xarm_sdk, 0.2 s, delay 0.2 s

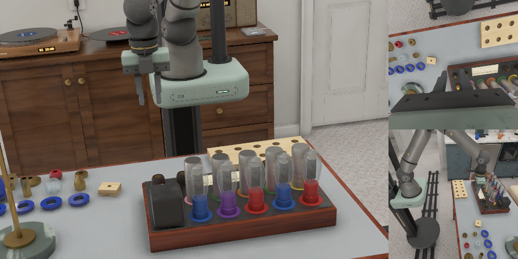R 536 -138 238, 1 0 -100, 7 100 0, 30. Base. Camera 1767 -186 675, -91 11 -39, 15 99 -7
arm.set_servo_cartesian([536.1, -138.4, 238.2, 179.9, 0.3, 176.0])
arm.set_gripper_position(235)
base.move(0.0, 0.0, 0.0)

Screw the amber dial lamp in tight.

arm.set_servo_cartesian([464.7, -137.7, 247.2, 179.9, -0.1, 176.0])
base.move(0.0, 0.2, 0.0)
